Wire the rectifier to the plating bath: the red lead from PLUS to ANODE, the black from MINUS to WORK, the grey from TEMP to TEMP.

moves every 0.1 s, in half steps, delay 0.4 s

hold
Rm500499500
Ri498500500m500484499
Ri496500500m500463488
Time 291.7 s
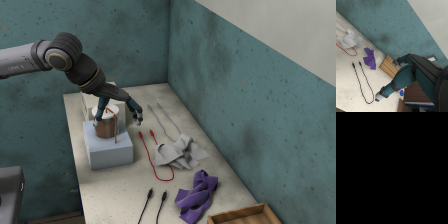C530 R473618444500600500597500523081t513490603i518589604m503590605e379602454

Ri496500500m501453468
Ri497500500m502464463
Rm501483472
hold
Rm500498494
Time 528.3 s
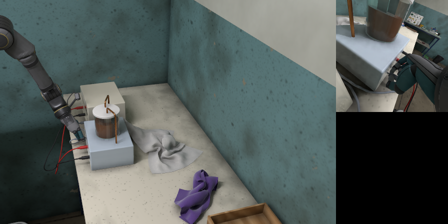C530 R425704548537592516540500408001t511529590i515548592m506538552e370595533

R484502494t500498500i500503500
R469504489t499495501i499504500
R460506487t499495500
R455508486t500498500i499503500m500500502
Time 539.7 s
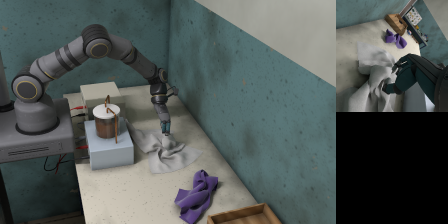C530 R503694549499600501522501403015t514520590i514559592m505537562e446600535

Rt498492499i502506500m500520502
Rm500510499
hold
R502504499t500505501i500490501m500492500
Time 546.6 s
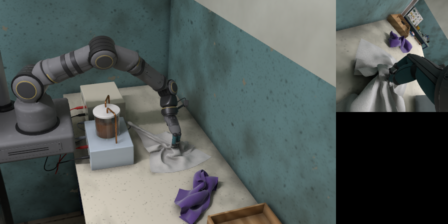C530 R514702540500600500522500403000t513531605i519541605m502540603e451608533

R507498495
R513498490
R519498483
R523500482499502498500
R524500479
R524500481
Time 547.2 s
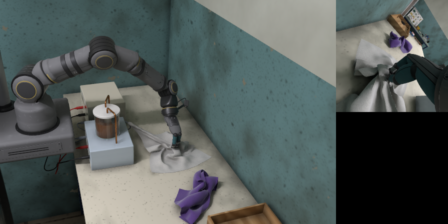C530 R514702540500600500523500403000t513531605i519541605m502540603e451608532

R523500482
R521498482
hold
R509500492
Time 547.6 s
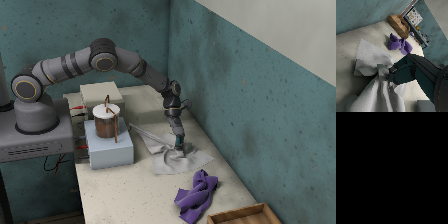C530 R517702537500600500522500402000t513531605i519541605m502540603e452610532

hold
hold
hold
hold
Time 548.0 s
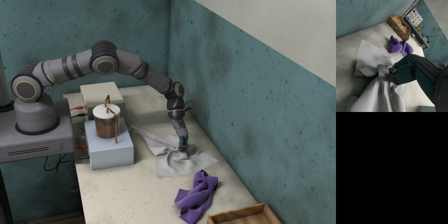C530 R520702535500600500522500402000t513531605i519541605m502540603e453612531

R503510501500500500500
R503520501
R502528504
R502528504t506540476
R501520502500500500500t503527486i497485491m501499498
Rt500499498i500510501m500516502
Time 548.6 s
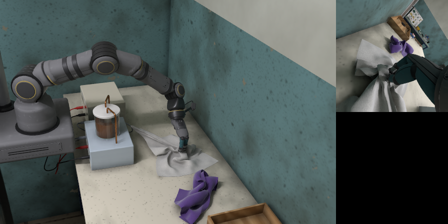C530 R520702535500600500522500402000t513531605i519541605m502540603e453612531

Rt500478500i500524501m500527502
Rt501474500i500528500m501528501
Rt501474499i499523499
R500500500t500489499i499511499m501508500
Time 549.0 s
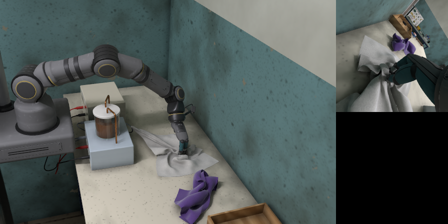C530 R520706536500600500522500402000t513532605i519543605m503541603e454615532

Rt500498499i499503499
Rt500502500
Rt500505501i500497500m500498500
R500498500t500510500i500493500m500496499
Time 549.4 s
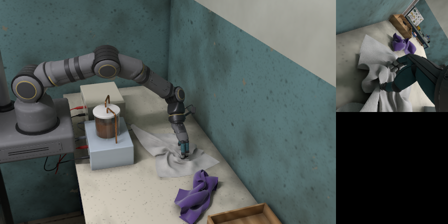C530 R521707535500600500522500402051t513507604i518570606m503571605e454616532

R500486500
R500472500t500505500i500496500m500497500
R500458500t500502500i500498500m500497500
R501450502t500492500i500506500m500503500
R499444507m500504500
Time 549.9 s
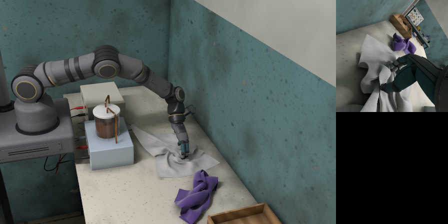C530 R521707535500600500522500402048t513509604i518569605m503570605e454616532

R497438514
R497432523t500497500
R497430529
R497440529
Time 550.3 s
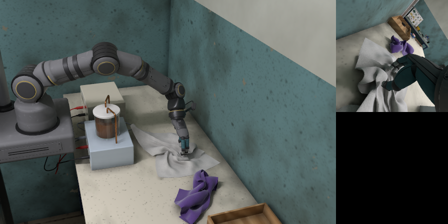C530 R521701536500600500522500402038t513515604i518565605m504567605e453612531

R497456523
R497474514
hold
hold
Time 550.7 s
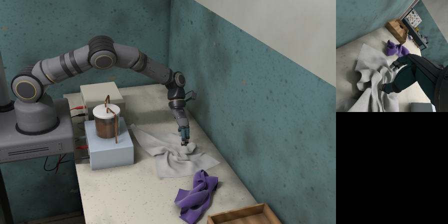C530 R520691539500600500522500402050t513508604i518570605m503570605e450607532

hold
hold
R495504487
R484510472
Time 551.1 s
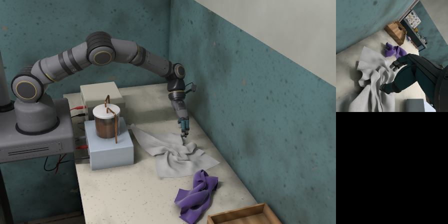C530 R520686542500600500522500402050t513508604i518570605m503570605e449605533

R469520448
R457530429
R451538416
R451542414
R456544427
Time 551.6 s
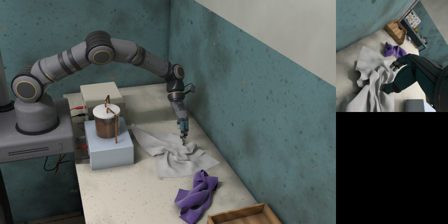C530 R519686540500600500522500402050t513508604i518570605m503570605e449604532

R465544443
R477548462
R486552478
R493554488500498500500
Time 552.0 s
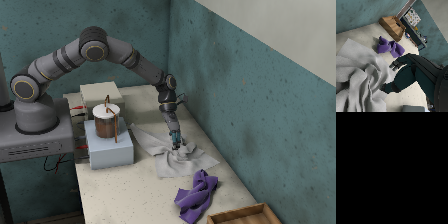C530 R512691529500600500522500402050t513508604i518570605m503570605e446599526

R498554494
R499546498
R500536500
R500524500
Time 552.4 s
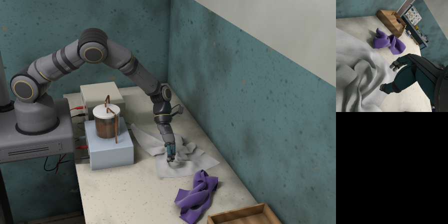C530 R507700521500600500522500402050t513508604i518570605m503570605e446599523

hold
hold
Rt500504500i500497500m500498500
Rt500506500i500495500m500495500
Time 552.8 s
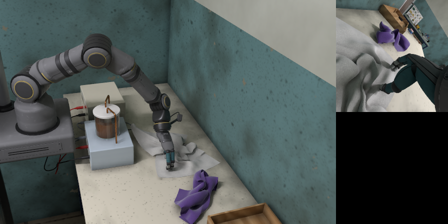C530 R507707521500600500523500403050t513508604i518570605m503570605e449604523

Ri500495500
Rt500505500i500495500m500496500
Rt500505500i500495500m500496500
Ri500495500m500496500
Rt500504500i500495500m500496500
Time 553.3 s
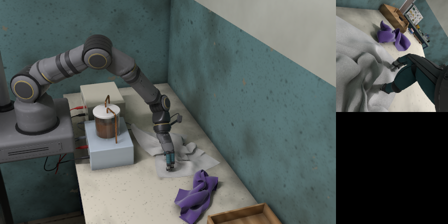C530 R507708521500600500523500403046t512509604i518568605m503569605e449604524

Rt500504500i500496500m500496500
Rt500504500i500496500m500496500
Rt500504500i500496500m500496500
Rt500504500i500496500m500496500
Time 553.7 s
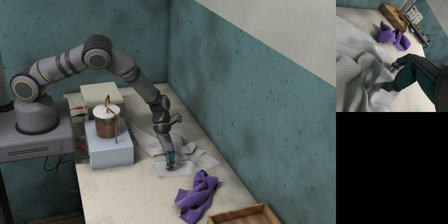C530 R507708521500600500523500403037t512514604i518563605m504563605e449604524

Rt500504500i500496500m500496500
Rt500505500i500495500m500496500
Ri500495500m500496500
Rt501505500i500495500m500496500
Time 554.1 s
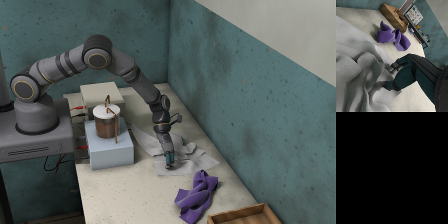C530 R507708521500600500523500403029t512517604i518558605m504559605e449604524

Rt501505500i500495500m500496500
Rt500505500i500495500m500496500
Rt500505500i500495500m500496501
Rt500505500i500495500m500496501
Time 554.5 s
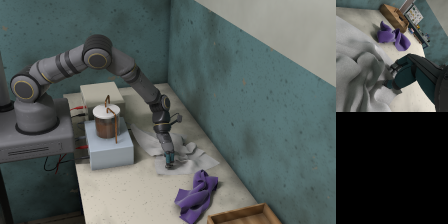C530 R507708521500600500523500403021t512520604i518553605m504554605e449604524

Rt500506500i500494500m500495500
Rt500506500i500494500m500494500
Rt500507500i500494499m500494500
Rt500507499i500495498m500494499
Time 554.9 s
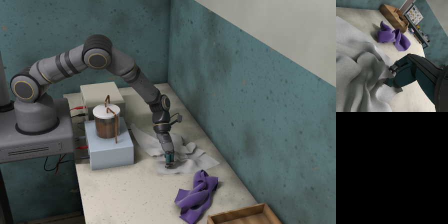C530 R507708521500600500523500403011t512525605i518548606m504549605e449604524

Rm500494499
Rt502519494i499490496m500494497
Rt504533484i497481490m501489493
Rt506543474i496475484m502485490
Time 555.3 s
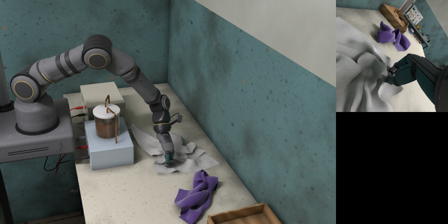C530 R507708521500600500523500403001t512529605i518542605m504544606e449604524

hold
hold
Rm502485491
hold
hold
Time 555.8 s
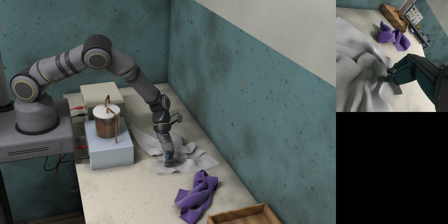C530 R507708521500600500523500403000t512529606i519540605m503542606e449604524

hold
hold
hold
Rt505541475
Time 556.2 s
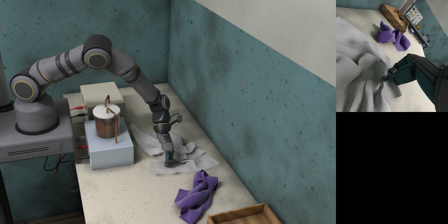C530 R507708521500600500523500403000t513530605i518540605m503542606e449604524

hold
hold
R501492497
R504480494
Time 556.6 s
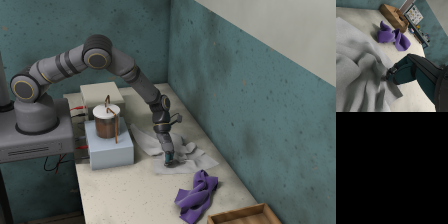C530 R507708521500600500523500403000t514531605i518540605m503541605e449604523

R507466491
R509456490
R514458481
R519466472
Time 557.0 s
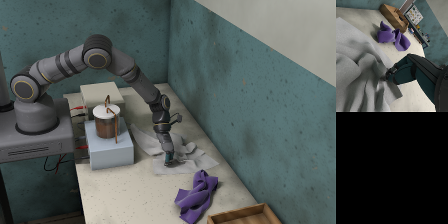C530 R507708521500600500523500403000t515530605i518540605m503541605e449604524

R526478463
R530490459
R531498454
R532500454
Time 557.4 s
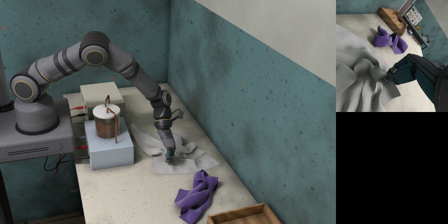C530 R508703520500600500523500403000t515530605i518540605m503541605e447601522

R531504456
R528512460
R523520468
R517528480
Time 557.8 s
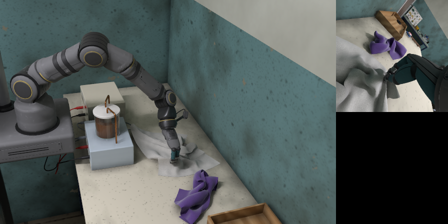C530 R513700513500600500523500403000t514530605i518540605m503541605e447602520

R510530487500500500500
R507528491
hold
R502510499
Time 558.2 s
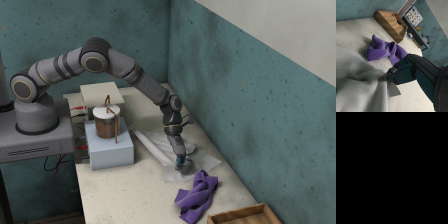C530 R517701507500600500523500403000t514530605i518540605m503541605e449605517

R502504499
hold
hold
hold
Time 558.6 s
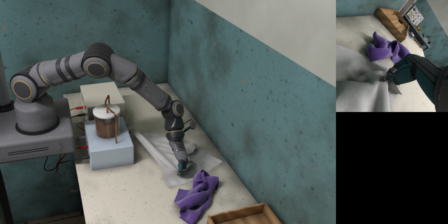C530 R518705505500600500523500403000t513530605i518540605m503540605e451609517

Rt504539478i497479487m501490493
Rt501519492i499497497m500505499
Rt500490500i501524503m500522502
Rt500477499i500528501m500525501
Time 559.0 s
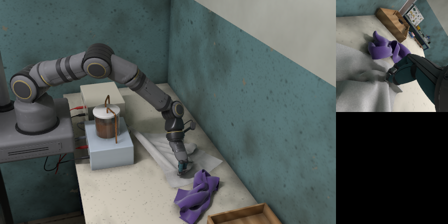C530 R518706505500600500523500403000t513529605i518539605m503540605e451609517

Rt501474499i500525499m500521500
Rt500483499i500516498m500514499
Rt500494499i500507499
Ri500502500m500504500
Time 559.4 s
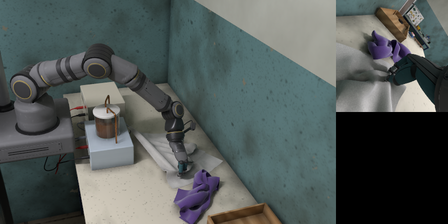C530 R519706505500600500523500403000t512530605i517542605m503543604e451609517

Rt500501500
hold
hold
hold
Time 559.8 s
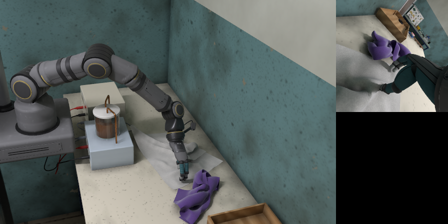C530 R519706505500600500523500403051t513507604i518571605m503570605e451609517

R500494500
R500480500
R500466500
R500452500
R500446500
R500442500
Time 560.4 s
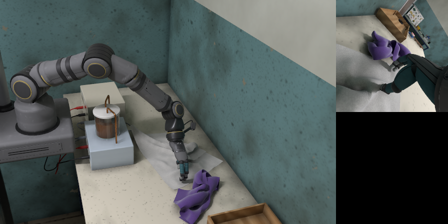C530 R519706505500600500523500403050t513508604i518571605m503571605e451609517

R497440499
R496436500
R492424501
R486406504
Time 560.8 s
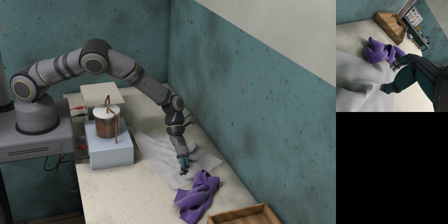C530 R519698505500600500523500403050t513508604i518571605m503571605e449605517

R483394505
R481396506
R483412505
R488436503
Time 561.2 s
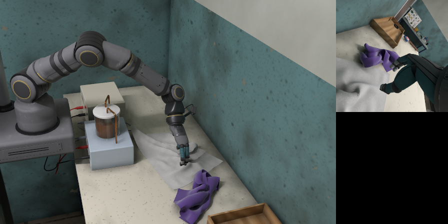C530 R518688505500600500523500403050t513508604i518571605m503571605e445599516

R492460501
R496480502
R498492501
hold
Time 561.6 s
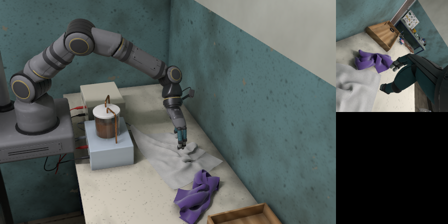C530 R515674506500600500523500403050t513508604i518571605m503571605e438591517

hold
hold
hold
hold
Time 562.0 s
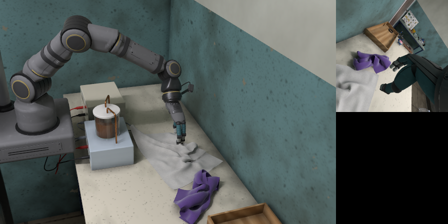C530 R514669506500600500523500403050t513508604i518571605m503571605e436588517

hold
hold
hold
hold
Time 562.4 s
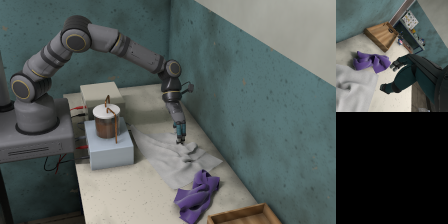C530 R514668506500600500523500403050t513508604i518571605m503571605e436588517

hold
hold
hold
hold
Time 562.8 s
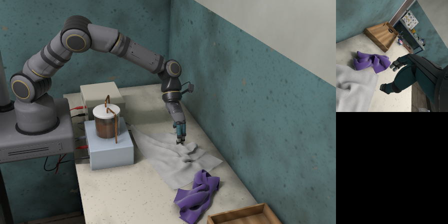C530 R514668506500600500523500403050t513508604i518571605m503571605e436588517

done
